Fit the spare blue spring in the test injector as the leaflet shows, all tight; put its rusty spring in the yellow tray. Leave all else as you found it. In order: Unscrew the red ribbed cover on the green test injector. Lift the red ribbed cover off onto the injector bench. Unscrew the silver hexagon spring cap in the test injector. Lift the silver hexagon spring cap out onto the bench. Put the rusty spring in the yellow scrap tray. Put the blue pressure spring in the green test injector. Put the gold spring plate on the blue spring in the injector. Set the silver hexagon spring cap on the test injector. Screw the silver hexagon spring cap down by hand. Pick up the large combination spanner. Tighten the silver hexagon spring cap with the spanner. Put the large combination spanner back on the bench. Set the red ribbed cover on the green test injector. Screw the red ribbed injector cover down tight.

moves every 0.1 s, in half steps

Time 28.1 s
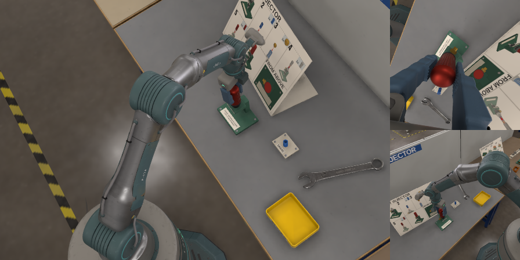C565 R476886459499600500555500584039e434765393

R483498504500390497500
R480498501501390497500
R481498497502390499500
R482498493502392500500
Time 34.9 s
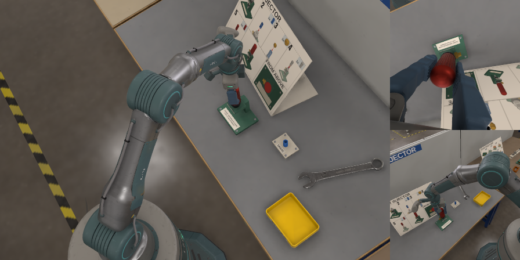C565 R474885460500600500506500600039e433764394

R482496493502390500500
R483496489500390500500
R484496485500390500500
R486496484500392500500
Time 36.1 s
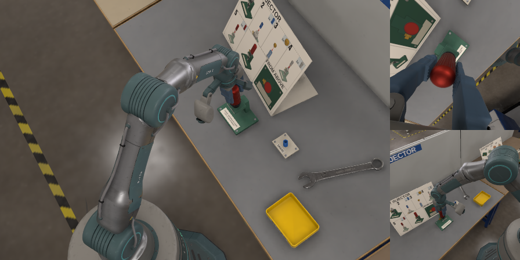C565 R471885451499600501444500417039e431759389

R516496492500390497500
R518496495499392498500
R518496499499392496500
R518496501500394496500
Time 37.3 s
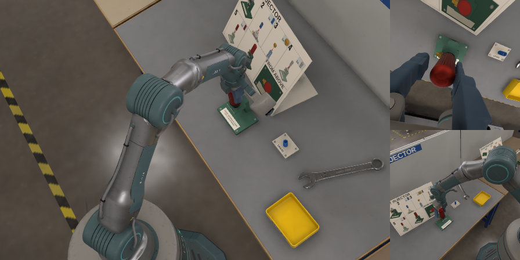C565 R477885451500600500557500418054e434760389

R497498493500520500500
R493498488500544500500
R487496487500574500500
R480496491500598500500
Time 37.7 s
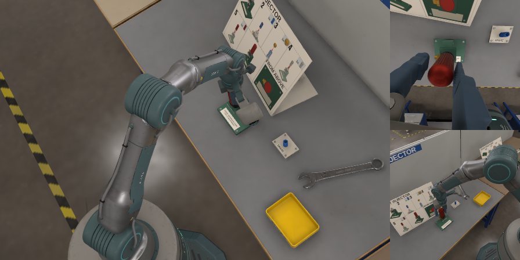C565 R475885449500600500518500402054e433759389

R476496495500608500500
R476498500500610500500
R479498507502610502500
R480498509501610502500
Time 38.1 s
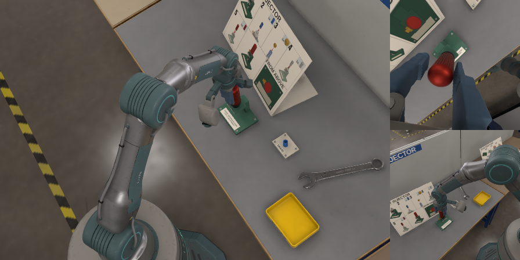C565 R470885450500600500439501421054e431758389

R484496512501610502500
R485496517501610501500
R492496519502608501500
R496498520502608501500
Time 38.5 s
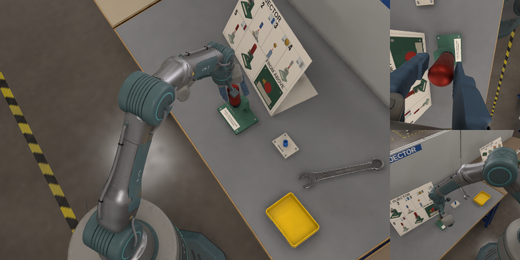C565 R468885455500600500400500491054e429759391

R498498520502610502500
R502496520502610502500
R510496516500610500500
R514496516500610500500
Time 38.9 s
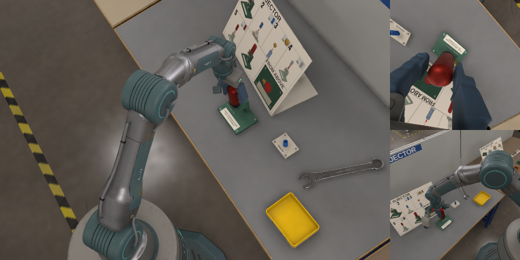C565 R469885459500600499427500568054e430762393

R517498512503610500500
R518498507503608500500
R520496502501608498500
R521496498501610498500
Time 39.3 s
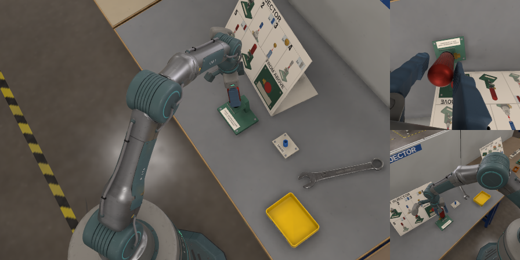C565 R474885461500600499501501600054e432765395

R521496494502610500500
R519498490502608500500
R518498485500608500500
R513498483500606500500
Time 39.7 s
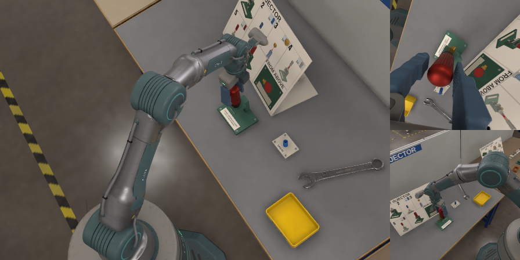C565 R478885459499600500574501567054e435765394

R505496482500584497500
R499496484500558497460
R496496491500530500460
R498496495500508500460
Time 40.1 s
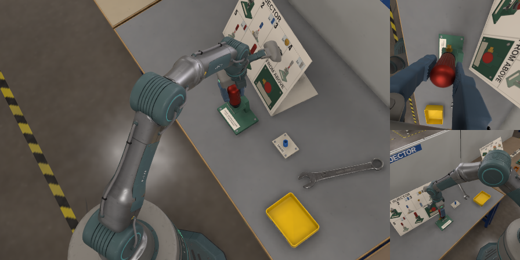C565 R478885457500600500594500535039e435764392

R499496497500500500460
hold
hold
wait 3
R498496499501478498500
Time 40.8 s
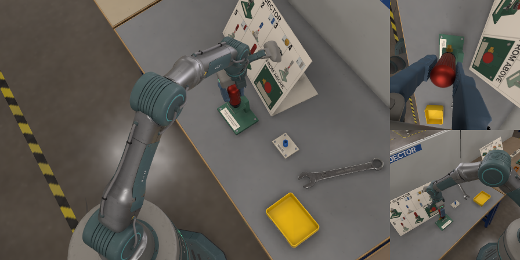C565 R478885457499600500593501536039e435764392

R497496503501454498500
R492496507501424498500
R488496509501402498500
R484496507501390498500
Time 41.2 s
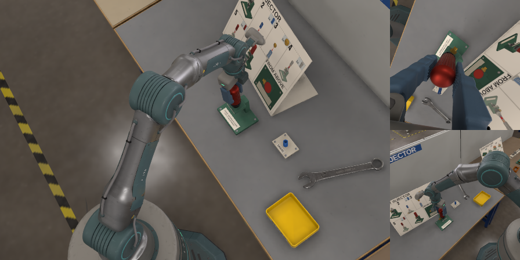C565 R476885459499600500555500583039e434765393

R483496504500388497500
R482496500501390497500
R482496496502390499500
R482496493502388500500
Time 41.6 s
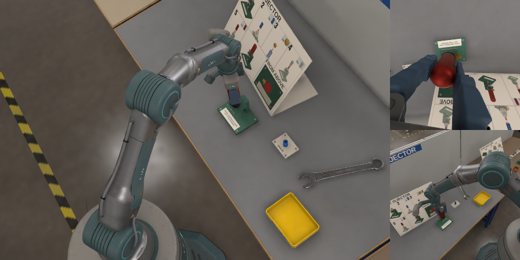C565 R472885460500600500476500597039e432764394

R483496489502388500500
R486496486500390500500
R489496484500390500500
R493496482500388500500
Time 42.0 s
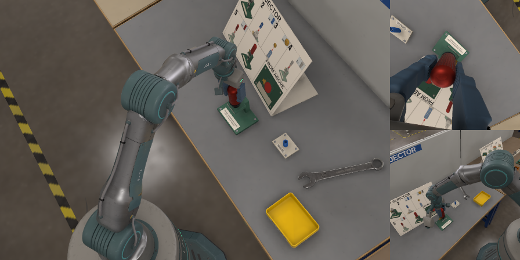C565 R469885457500600500412500547039e430762393

R494496480500388500500
R498496479500390500500
R503496479500390500500
R507496480500390500500
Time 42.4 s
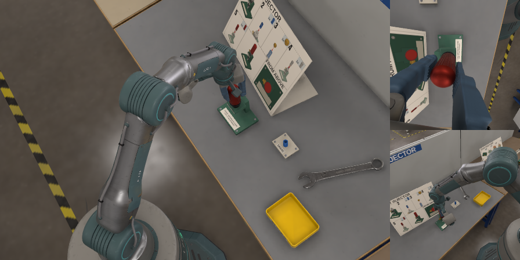C565 R469885453500600501406500466039e430759390

R509496482498390500500
R512496484498390499500
R515496487498390499500
R518496490499390498500
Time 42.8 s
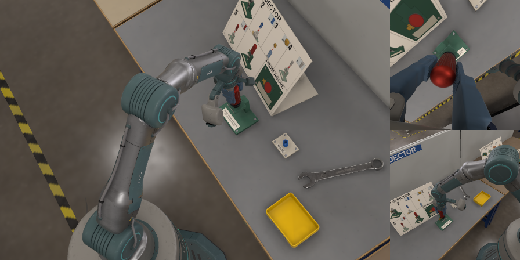C565 R472885450499600500462500408039e432759389

R520496494499390498500
R518496499499390496500
R518496501500394496500
R514496502501414496500
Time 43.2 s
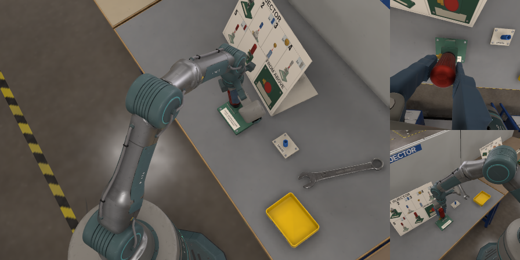C565 R476885451498600500540500408039e434760389

R510498501501442496515
R504498500502470496500
hold
hold
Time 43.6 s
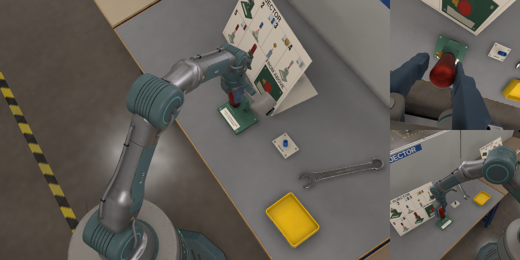C565 R477885451499600500557500418054e434761389

R497496498501504498500
R496496492500522500500
R495496487500544500500
R488498488500574500500
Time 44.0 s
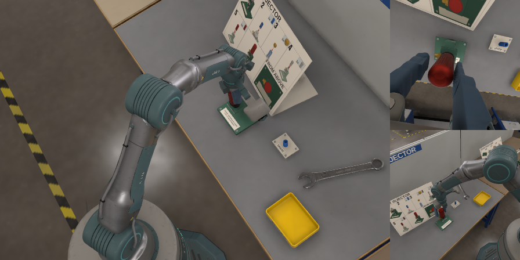C565 R476885450500600500536500407054e434760389

R480498491500598500500
R476496495500608500500
R476496500500610502500
R479498507500610502500
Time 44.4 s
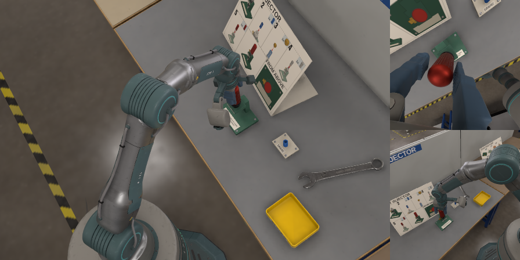C565 R472885449500600500467500406054e431758388

R480498509501610502500
R482496513501610502500
R485496517501610501500
R492498519500610500500
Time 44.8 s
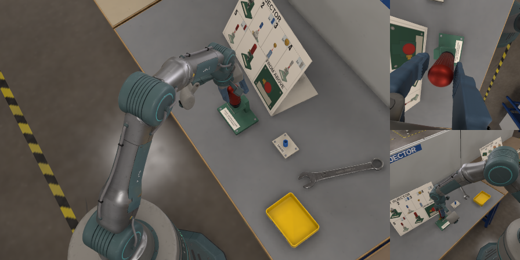C565 R468885453500600500404500472054e430759390

R496498520500608500500
R498496520502608500500
R504496520502610500500
R510498516502610502500
